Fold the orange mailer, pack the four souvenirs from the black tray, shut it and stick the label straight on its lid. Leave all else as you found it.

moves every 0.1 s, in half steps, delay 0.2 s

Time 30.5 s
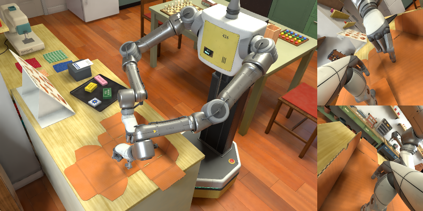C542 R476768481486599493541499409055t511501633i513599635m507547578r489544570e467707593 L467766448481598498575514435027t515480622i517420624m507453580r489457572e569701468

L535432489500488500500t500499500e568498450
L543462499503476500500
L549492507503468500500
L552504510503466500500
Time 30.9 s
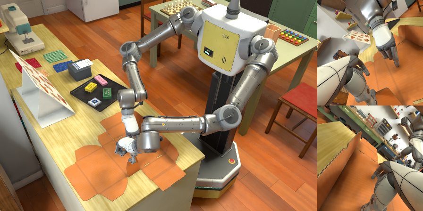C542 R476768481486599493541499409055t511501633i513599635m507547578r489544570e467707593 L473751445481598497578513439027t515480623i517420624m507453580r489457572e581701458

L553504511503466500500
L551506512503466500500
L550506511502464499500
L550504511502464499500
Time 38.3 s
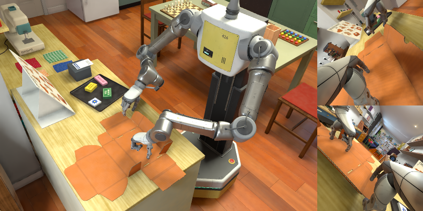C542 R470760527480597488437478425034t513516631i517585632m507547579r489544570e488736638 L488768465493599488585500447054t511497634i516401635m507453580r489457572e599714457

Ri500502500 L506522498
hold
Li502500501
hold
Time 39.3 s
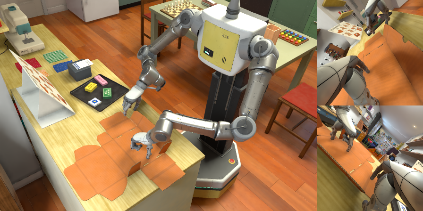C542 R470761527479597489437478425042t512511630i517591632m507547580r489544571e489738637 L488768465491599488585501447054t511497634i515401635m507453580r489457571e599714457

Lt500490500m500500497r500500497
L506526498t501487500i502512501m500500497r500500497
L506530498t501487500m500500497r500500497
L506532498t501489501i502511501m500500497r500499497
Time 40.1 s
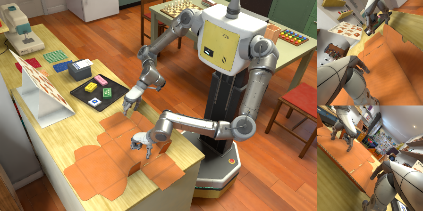C542 R471761527479597489437478425042t512511630i517591632m507547580r489544571e489737637 L487768465491599488584501446054t511497634i515401635m507453571r489456563e599714457

R504504476 L506534495t500486500i502512501r500499499
R507508445 Lt500488501i502510501m500499499r500499499
R491498435500504500500 Lt500491501i502507501
R469478443500508500500 L506536495t500493501i502505501
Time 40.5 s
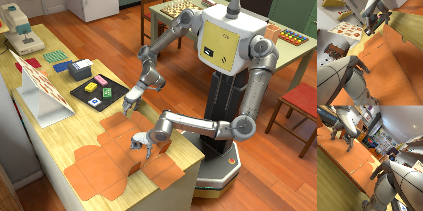C542 R471761526479597488437478425042t512511630i517591632m507547580r489544571e489738636 L487768465491599488584501446054t511497634i515401635m507452569r489454561e599714457

R462468446500512500500e480486434 Lt500493500m500501501r500501502
R469468440500514500500e484486423 Lt500492500i502507500m500501502
R485476430503514497500e494490410 Lt500490501i502508501m500500501r500500501
R502490426508516491500e505490398 Lt500492501i502507501
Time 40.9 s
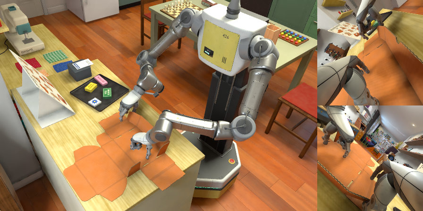C542 R466758513479597490433478429043t512510631i517591632m507547580r489544571e487738621 L487768465491599488585501447055t511497634i515401635m507451569r489454561e598714457

R523502430513512487500t500501500e512490400 L509536498t500494501i502505501
R541512439516506482500e517492409 Lt500495500i502504500m500501501r500501501
R553520457516502482500t500501500e523498430 Lt500496500m500501503r500501502
R559524475515502483500e527502450 Lt500497500i502503501m500501504r500501503
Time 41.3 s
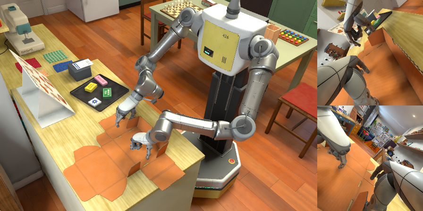C542 R466756499484599497425486435042t512510631i517591632m507547580r489544571e487735601 L487768465491599488584501447055t511497634i515401635m507452570r489454562e598714457

R558528492513500484500 Li502502501m500500504r500501503
R552530501510500490500 Lm500500503r500501503
R532522505505500493500 Lt500498501m500500503r500501503
R508508501t500500499i500500499
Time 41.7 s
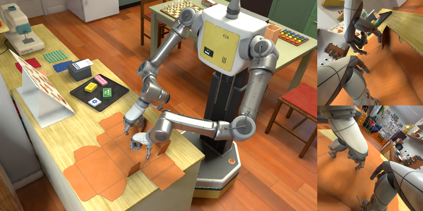C542 R479761493497600509424503435041t512511631i517591632m507547580r489544571e493736589 L487768465491599488584501446054t511497633i515400635m507453574r489455565e598714457

R479492496495492504500t501503496i500496496 Li502502501m500500502r500500502
R450480492487482513500t501504494i499495494 Lt500499500
R436476490485474517500t501504495i500495495
R437480489486470514500t501503496i500496495
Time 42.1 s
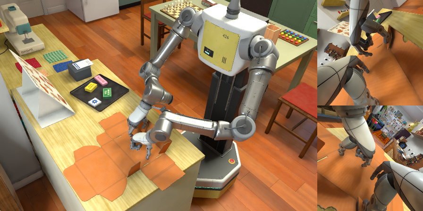C542 R480762493497600508427503432037t513514628i517588629m507547580r489544571e492736591 L487768465491599488584501447054t511497634i515400635m507453577r489456569e598714457

R443488490488468510500t501503497i501495497 Lm500500501
R447492492491466508500i500497499 Lr500500501
R447498492492464506500
R442504493494464505500t501502500
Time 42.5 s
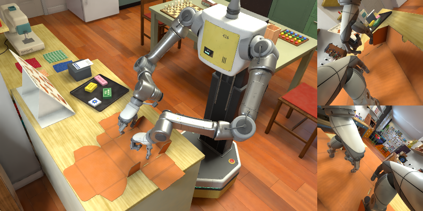C542 R468758491487599498442491419030t514518623i517582623m507547580r489544571e485732597 L487768465491599488584501446054t511497633i515401635m507453578r489456569e598714457

R438510496497464503500t500502502i501496499
R436512498500462503500t500499501i500499500e452450521
R435512496500462503500t500499500
R435514496500464500500t500501499
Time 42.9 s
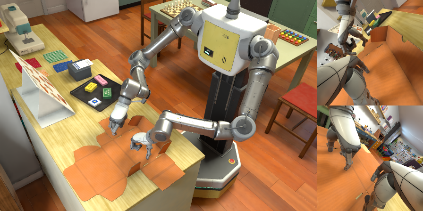C542 R455759489485598491469486406026t515520623i517579623m507547580r489544571e474723605 L487768465491599488584501446054t511497633i515401635m507453579r489456570e599714457

R435514496500464500500i500501500
R438512496498464501500
R435512496498462501500
R433512497500464500500
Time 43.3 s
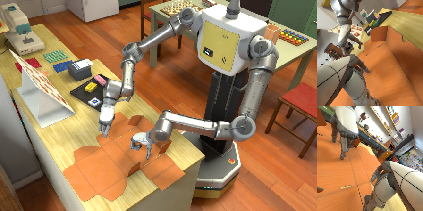C542 R443762488486598488493487401027t515520622i517580624m507547580r489544571e468714605 L487768465491599488584501446054t511498633i515401635m507453579r489456570e599714457

R455506495500476500500
R483502495
R499500498500498500500
hold
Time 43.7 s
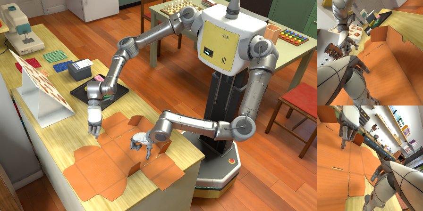C542 R430764487489598484517486403027t515521622i517580624m507547580r489544571e463702598 L487768465491599488584501446055t511498633i515401635m507453579r489456570e599714457

R500502500
R500516497
R499536493500498500500
R499538493 L509538498
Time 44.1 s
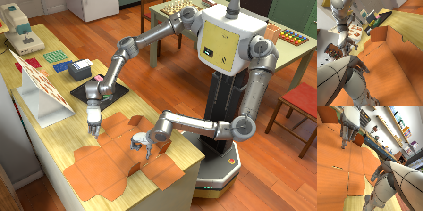C542 R430764487489598484518486403027t515521622i517580624m507547580r489544571e463702598 L487768465491599488584501446054t511498633i514401635m507453579r489456570e599714457

R502526493
R508512488
R515506480
R515498483
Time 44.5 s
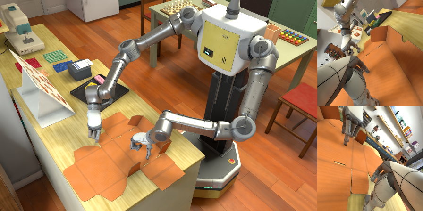C542 R430771486489598484518486403027t515521622i517580624m507547580r489544571e466705594 L487768465491599488584501446054t511498633i514401635m507453579r489456570e599714457

R510490490
R500490500t501504500
R493498511t501506500
R492508512
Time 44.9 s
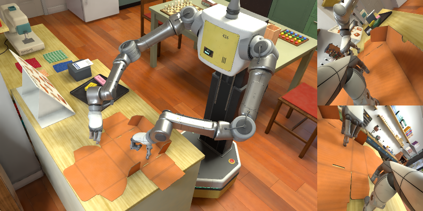C542 R432770484489598484519486403030t514517623i517580624m507547580r489544571e466705593 L487768465491599488584501446055t511498633i514401635m507453579r489456570e599714457

R497514503
R504512492t500499500
R511506486
R511504486t500499500
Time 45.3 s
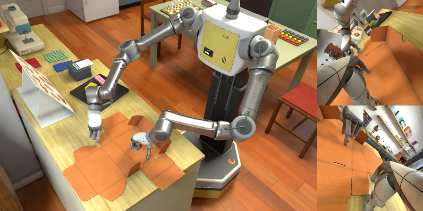C542 R431771486489598484519486403025t515523622i517580624m507547580r489544571e466706595 L487768465491599488584501446054t511498633i514401635m507453579r489456570e599714457

R508504491
R507498497494498499500
R507488499485496497500t501505500
R507478499479492494500
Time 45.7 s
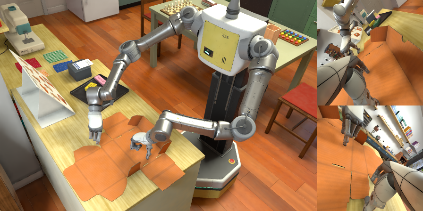C542 R432770484489598484519486403030t514517622i517580624m507547580r489544571e466706593 L487768465491599488584501446055t511498633i514401635m507453579r489456570e599714457

R509472498479488494500t501507499
R511470494482486494500t501508499
R514466489486482496500
R520464481493478498500t502509499
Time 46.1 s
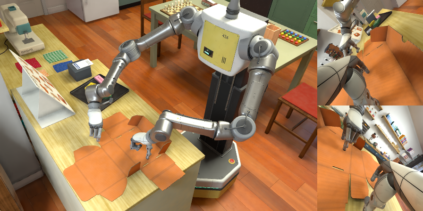C542 R433766484493596471524474407030t514517623i517580624m507547580r489544571e466707598 L487768465491599488584501446055t511498633i514402635m507453579r489456570e599714457

R527462473503476500500
R532466466511476504500t502509499
R537476463518476506500
R540484460520474509500e509456426
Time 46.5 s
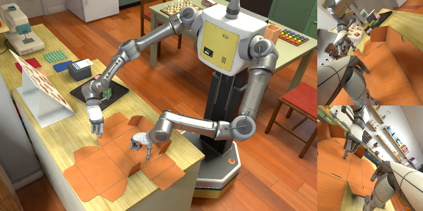C542 R436758481499594466537469413027t515520622i517580624m507547580r489544571e465705594 L487768465491599488585501447055t511499633i514402635m507453579r489456570e599715457

R542494456519474510500t501504500i500499500e517460419
R540506454512482508500t500500501
R539514456505492503500
R534528459t500499501i501496500
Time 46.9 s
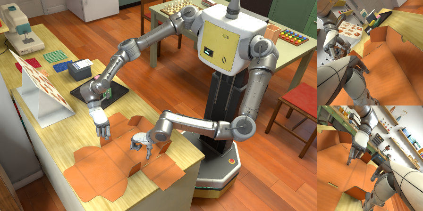C542 R445754473497598479556484419021t516526621i517580624m507547580r489544571e468696577 L487768465491599488585501447055t511498633i514402635m507453579r489456570e599714457

R531542465t500502500i500497499
R524550473t500505499i500495498m500500498r500500498
R515552483t500505499i500497499m500500497r500500497
R505538493t500505499i500496499m500500497r500500497
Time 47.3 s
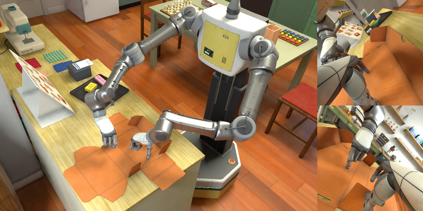C542 R451760465497598481558486420020t516525622i517577623m507547580r489544571e473697570 L487768465491599488585501447055t511498633i514402635m507453579r489456570e599715457

R498514501t500505500i500496500m500500497r500500497
R489484512t500505499i501495499m500500497r500500497
R479460522t500506499i501495499m500500497r500501497
R470456532t500506499i501494499m500500497
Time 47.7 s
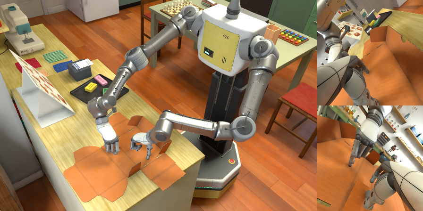C542 R453767464497598481558486420011t517532621i518571622m507547576r489544567e476700567 L487768465491599488585501447055t511498633i514402635m507453579r489456570e599714457

R466466538t500506499i501495499m500501497r500501498e471482537
R472484533501506502500t500505500i500496500
R484502521504516505500t500505500i500496500
R491512515505520506500t500505499i501495499
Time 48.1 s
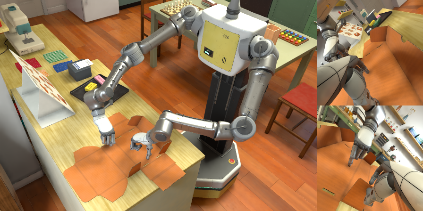C542 R448759470496598480558486420002t518538620i519565621m507547572r489545564e470697574 L487768465491599488585501447055t511498633i514402635m507453579r489456570e599714457

R493514511503520507500t500506498i501494498
R496512508501516504500t500507498i501493498
Rt500507499i501493498m500500499r500500499
Rt500507498i501492497
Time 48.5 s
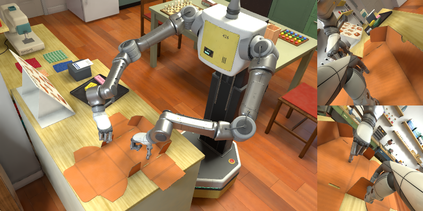C542 R445760474489598484546491412000t519543620i519562621m507548571r489545563e466698583 L487768465491599488585501447055t511498633i514402635m507453579r489456570e599714457

Rt500509498i501490496r500501499
Rt500509497i502490495m500500499r500501499
R509500505499498498500t500510497i502489495r500501499
R521490514496498498500t500511496m500501498r500500499
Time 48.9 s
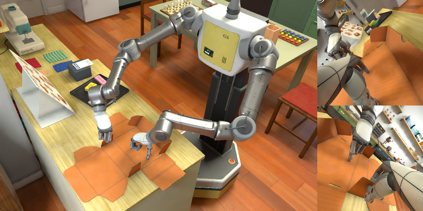C542 R444760474488598484544491411000t519543620i519561622m507548570r489546562e466698584 L487768465491599488585501447055t511498633i514402635m507453579r489456570e599714457

R530486522493498495500t501512496i502489495r500500499
R534488526493498495500t501513495
R534492526494498492500t501513494
R534498526495498491500t501513494
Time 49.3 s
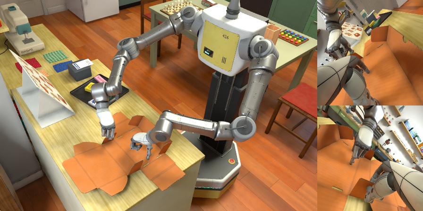C542 R449757478490598481545487412000t518543622i519560622m507549568r489546561e464700592 L487768465490599488584502446055t510499633i516403635m507453579r489456570e599714457

R534504526499498483500t501514494i502488494e496506529
R531510526502496477500t501514495
R529520523506494472500t501514495
R526526523509492470500t501513495i503486492
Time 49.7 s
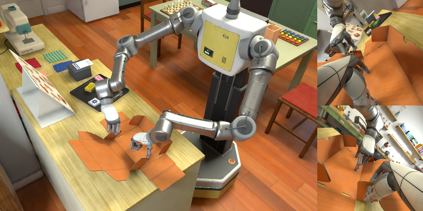C542 R456756484500598479545481413000t519544621i519561623m507549568r489546561e462701599 L487768465490599488584502446055t510499633i516402635m507453579r489456570e599714457

R524532520509492470500t501512496r500500499
R521536516505494475500t501511496
R517538512503496482500t501511497
R510544510t501512496i501486492
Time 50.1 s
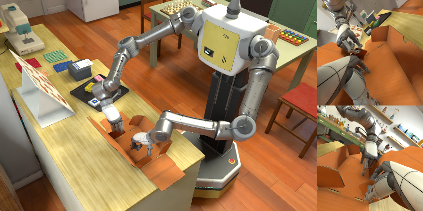C542 R461759489518597484545477413000t519545620i521562623m507549568r489546560e463703599 L487768465490599488584502446055t511499633i516402635m507453579r489456570e599714457

R506544508t501513495
Rt501513495
R497540505t501513494
R495540504505500493500t501513494 L503540497
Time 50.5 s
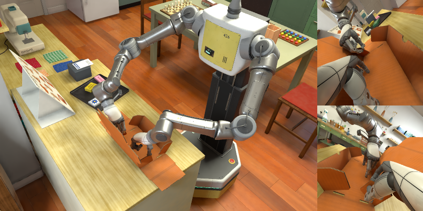C542 R464760490521596483545475414000t519544621i519561623m507550565r489546560e464705599 L488768465490599488584501446054t511498633i515401635m507453579r489456570e598714458

Rt501513494
R497534503t501513494
R498532504t501513494
R498530504t501514494i503486492
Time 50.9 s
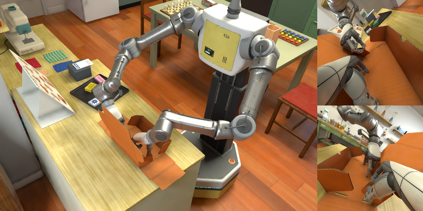C542 R464761490521596482545475414000t519544621i519561623m507550565r489546560e464706600 L487768465491599487584501447054t511497633i514400635m507453579r489456570e598714458

Rt501514494
Rt501514494
Rt501514494
Rt501514494
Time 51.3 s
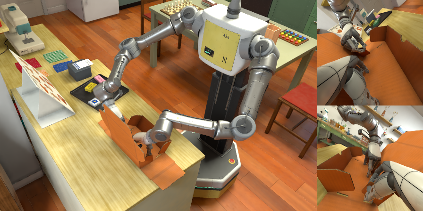C542 R464761490521596483545475414000t519544621i520561623m507550565r489546560e464706600 L487768465491599487585501447054t511497633i514400635m507453579r489456570e598714458

Rt501514494 L497498497503498497500i503502501
Rt501514494 L497488497502496496500t500502501i503500501m500500501r500500501
Rt501514494 L500462500502496499500t501495499i502505500m500500502
R506520508t501514493 L509426508t502491495i500508497
R508522509t501514493 L519410495t503489492i500510493
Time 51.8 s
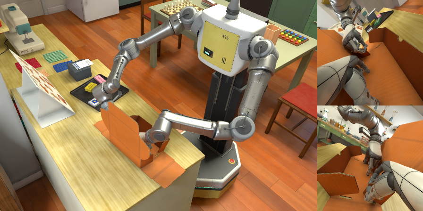C542 R463763489521596483545475414000t519544622i520560623m507549567r489547559e464706600 L487767464493599488586500448054t511497634i516401636m507453579r489456570e598714457

Rt501514493 L529424469t503491491i500510491
R507524505t501515493r500500501 L547452447t501495495i500509492
R507526502t501515493 L565476440t501497496i500504495
R505528503t501514493 L577494443i500503498
